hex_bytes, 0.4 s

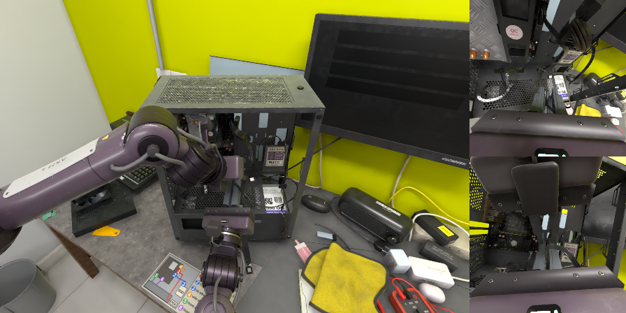R 0 413 418, 14 -30 94, 94 -26 -22, 5. L -4 387 429, 34 69 64, 94 -25 -22, 16. Base. Head 0 38. Camera 679, 0 61 79, 100 0 0

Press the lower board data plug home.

800800800800800800FFF802800804800800800FFF800800800800800
